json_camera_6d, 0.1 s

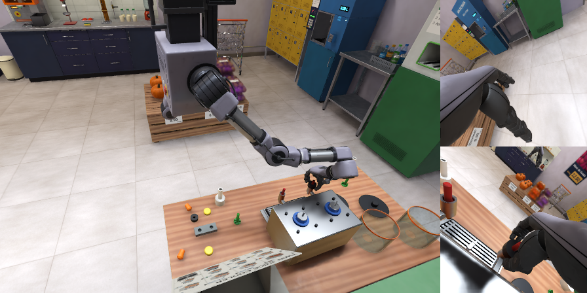R 458 189 1101, -3 77 64, -42 -59 69, 43, tips 15 18 125, 23 76 126, 5 75 126, -11 40 66, -27 38 59. L 50 -268 1487, -3 77 64, -65 48 -60, 96, tips 15 12 123, 26 -105 124, 5 -106 125, -16 -106 122, -40 -102 103. Base. Camera 1038, 3 -77 -64
{"right": {"position": [0.458, 0.189, 1.101], "rotation": [-0.906, 0.248, -0.343, -0.423, -0.588, 0.689], "gripper": 0.043, "thumb": [0.015, 0.018, 0.125], "index": [0.023, 0.076, 0.126], "middle": [0.005, 0.075, 0.126], "ring": [-0.011, 0.040, 0.066], "little": [-0.027, 0.038, 0.059]}, "left": {"position": [0.050, -0.268, 1.487], "rotation": [0.762, 0.433, -0.481, -0.647, 0.476, -0.596], "gripper": 0.096, "thumb": [0.015, 0.012, 0.123], "index": [0.026, -0.105, 0.124], "middle": [0.005, -0.106, 0.125], "ring": [-0.016, -0.106, 0.122], "little": [-0.040, -0.102, 0.103]}, "base": [0.000, 0.000, 0.000]}

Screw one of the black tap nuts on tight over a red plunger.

{"right": {"position": [0.458, 0.189, 1.101], "rotation": [-0.906, 0.247, -0.345, -0.423, -0.587, 0.690], "gripper": 0.043, "thumb": [0.015, 0.018, 0.125], "index": [0.023, 0.076, 0.126], "middle": [0.005, 0.075, 0.126], "ring": [-0.011, 0.040, 0.066], "little": [-0.027, 0.037, 0.059]}, "left": {"position": [0.050, -0.268, 1.487], "rotation": [0.762, 0.433, -0.481, -0.647, 0.476, -0.597], "gripper": 0.096, "thumb": [0.015, 0.012, 0.123], "index": [0.026, -0.105, 0.124], "middle": [0.005, -0.106, 0.125], "ring": [-0.016, -0.106, 0.122], "little": [-0.040, -0.102, 0.103]}, "base": [0.000, 0.000, 0.000]}
